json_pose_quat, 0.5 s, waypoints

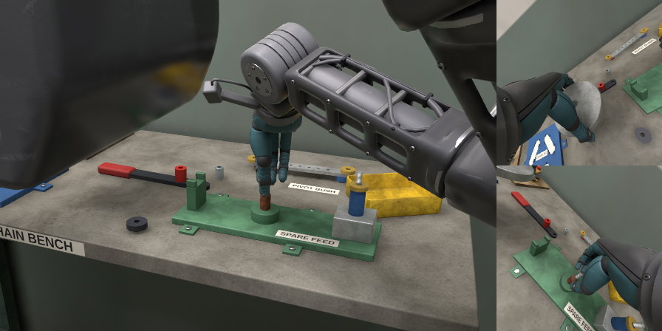R 454 -65 74, 0 0 -100, 95 30 0, 28, tips 15 25 125, 21 68 125, 4 68 126, -12 69 121. L 443 187 132, -1 0 -100, -100 0 1, 96, tips 16 4 124, 21 -118 115, 4 -118 118, -13 -114 117. Base. Camera -218 -278 383, 87 31 -38, 34 -94 1
{"right": {"position": [0.454, -0.065, 0.074], "rotation": [0.002, -0.592, -0.806, 0.000], "gripper": 0.028, "thumb": [0.015, 0.025, 0.125], "index": [0.021, 0.068, 0.125], "middle": [0.004, 0.068, 0.126], "ring": [-0.012, 0.069, 0.121]}, "left": {"position": [0.443, 0.187, 0.132], "rotation": [0.003, 0.708, -0.706, -0.005], "gripper": 0.096, "thumb": [0.016, 0.004, 0.124], "index": [0.021, -0.118, 0.115], "middle": [0.004, -0.118, 0.118], "ring": [-0.013, -0.114, 0.117]}, "base": [0.000, 0.000, 0.000]}

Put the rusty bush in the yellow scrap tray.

{"right": {"position": [0.456, -0.065, 0.051], "thumb": [0.015, 0.026, 0.124], "index": [0.021, 0.069, 0.125], "ring": [-0.012, 0.070, 0.121]}, "left": {"position": [0.443, 0.188, 0.136], "rotation": [0.001, 0.708, -0.706, -0.004], "gripper": 0.093, "thumb": [0.015, -0.039, 0.123], "index": [0.019, -0.102, 0.120], "middle": [0.005, -0.101, 0.122], "ring": [-0.011, -0.106, 0.120]}}
